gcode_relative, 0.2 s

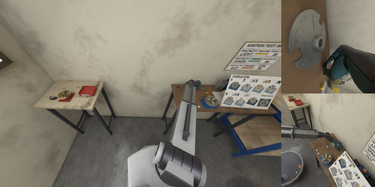R 657 -581 15, -30 -73 -62, 93 -37 0, 0, tips 15 34 121, 16 63 122, 6 33 79, -8 30 72, -17 31 63. Base. Camera 31 158 760, 65 -9 -75, -14 -99 0

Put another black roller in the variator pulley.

G91 G1 X-0.8 Y0.2 Z5.7 A2.4 B-0.9 C0.0 S0.0
M100 (middle) 0.0 0.0 -1.3
M100 (ring) 0.1 -0.1 -2.2
